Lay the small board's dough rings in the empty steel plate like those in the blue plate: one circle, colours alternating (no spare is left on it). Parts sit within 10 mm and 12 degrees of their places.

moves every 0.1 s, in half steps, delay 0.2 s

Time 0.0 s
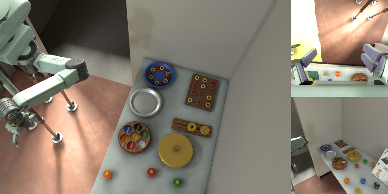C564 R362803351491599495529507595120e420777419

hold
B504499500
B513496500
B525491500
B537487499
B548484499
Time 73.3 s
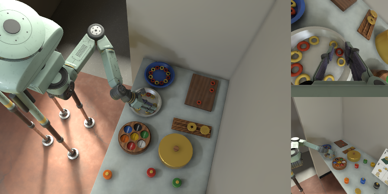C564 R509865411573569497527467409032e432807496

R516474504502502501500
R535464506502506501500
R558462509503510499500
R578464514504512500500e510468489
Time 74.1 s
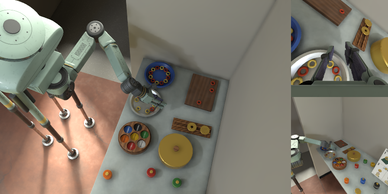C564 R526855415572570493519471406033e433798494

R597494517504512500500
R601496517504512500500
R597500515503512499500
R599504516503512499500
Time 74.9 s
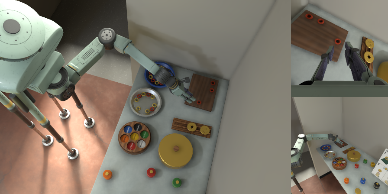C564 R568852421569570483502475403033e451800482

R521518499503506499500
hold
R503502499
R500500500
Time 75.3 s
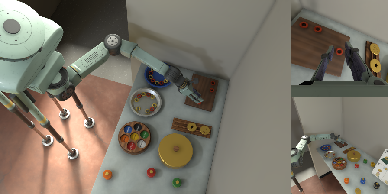C564 R578856422568571481496477403033e457804476

hold
R504510497500498500500
R510526494500496500500
R509534491500496500500
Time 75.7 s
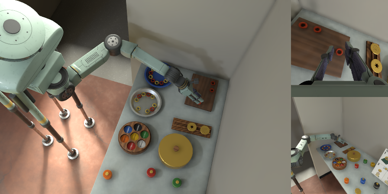C564 R578856422568571481496478403033e457805476

R504526496e505504494
R500514500500498500500
R500504500
hold
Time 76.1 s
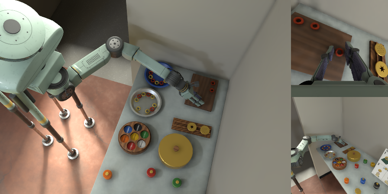C564 R580862421569571483498478403033e459807474

hold
hold
R500500500500500500493
hold
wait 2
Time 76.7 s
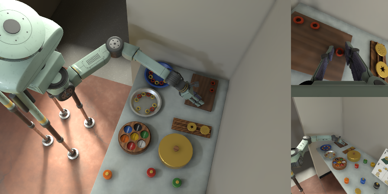C564 R580862421569571483499478403033e459806474

R498496499
R496486500500502500500
R479474501503508499500
R456466503504514500500
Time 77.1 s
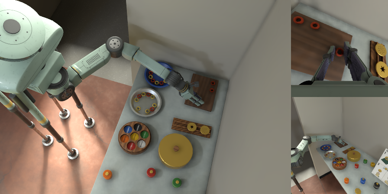C564 R580862421569571483499478403026e459806474

R432464506506518501500
R410470506509522500500
R394480505509524500500
R390490505508524502500
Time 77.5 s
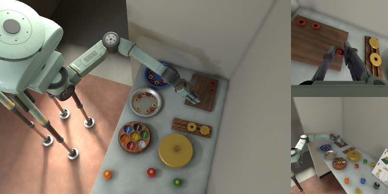C564 R571856421567571479490480402026e453802480

R392496506508524502500
R388500504508524502500
R391504503508524502500
R392508506508524502500
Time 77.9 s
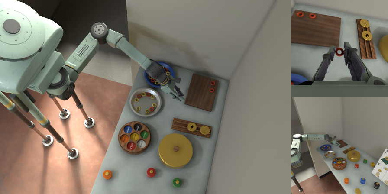C564 R549853422563572473473487404026e437797492

R396516506508524502500e423490528
R409520503508524502500
R428522502508524502500
R454524502506520501500
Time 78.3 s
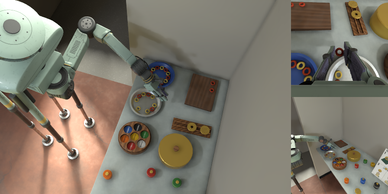C564 R526854424558574467458493410026e420795499

R478520500504512502500
R491510500
hold
R500500500
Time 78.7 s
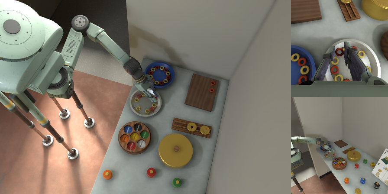C564 R515859424553576463446497416026e412796502

hold
R500508500
R502524501
R502530501
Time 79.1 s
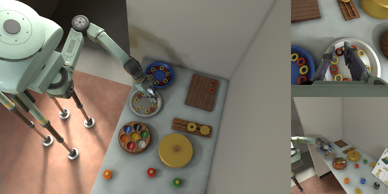C564 R514859424553576463446497416026e412796502

R500524500
R500512500
hold
hold
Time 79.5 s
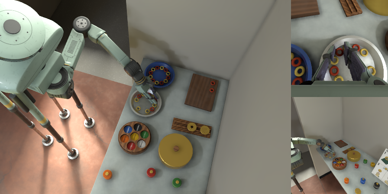C564 R515864424552576463446496416026e413799502

hold
R500500500500500500507
hold
hold
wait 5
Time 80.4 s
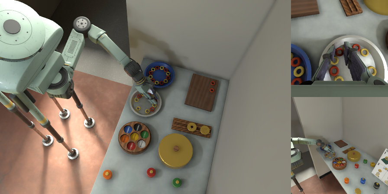C564 R515865424552576463446496416027e413799502

R502496501
R504486502500498500500
R518474505498490499500
R538466508496480498500
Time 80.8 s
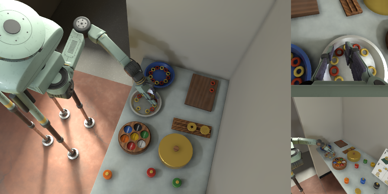C564 R515864424552576463446496416033e413799502

R563464514495474497500
R585466518495470497500
R597472522495468497500
R601478522493466496500
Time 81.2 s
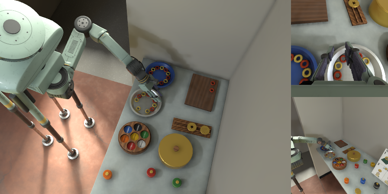C564 R523858426558575468456495410033e417796500

R601484522493466496500
R603488523493466496500
R601492522493466496500
R603494523493466496500
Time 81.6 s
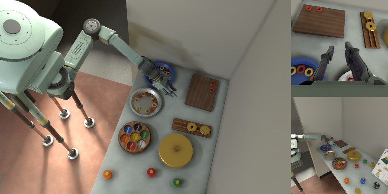C564 R544853430565573479479491403033e431796495

R603498523495466497500e572508451
R603500523495466497500
R604502521495466497500
R604506521496466496500
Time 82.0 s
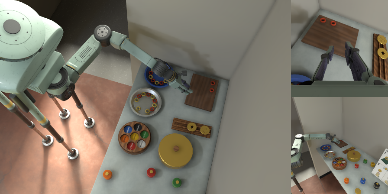C564 R566852435570571492503485401033e445799486

R598510518494466495500
R589514518493466496500
R568518512495470497500
R544520506497474496500
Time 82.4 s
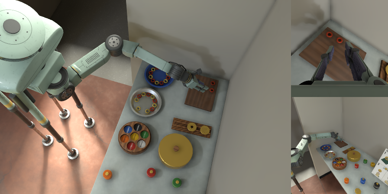C564 R588852439571570506527480406033e461803471

R523516503499482497500
hold
hold
hold
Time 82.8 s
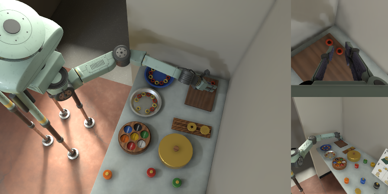C564 R598856441570569517543477413033e469807459

hold
R512518499
R519534498
R513534497
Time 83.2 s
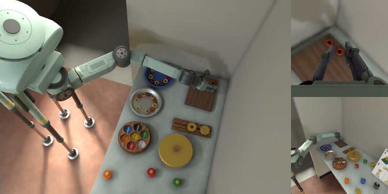C564 R598856441570569517544477413033e470807459

R504522497
hold
hold
hold
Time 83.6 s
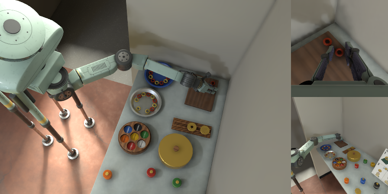C564 R601862441570569517544477413033e471811456

R500500500500500500493
hold
hold
hold
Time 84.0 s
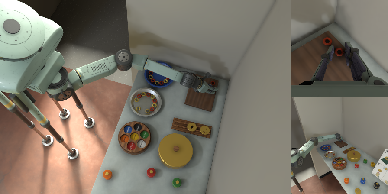C564 R601862441570569517544477413029e471811456

R497496501
R493486501500502500500
R479476498498508499500
R454472493497518501500
R428472488496524503500
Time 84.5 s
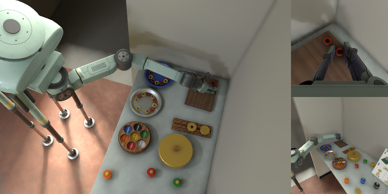C564 R600861441570569517543477413026e471810457

R408476483496528503500
R395482481496530504500e426472586
R391488481496530504500
R389490480496530504500
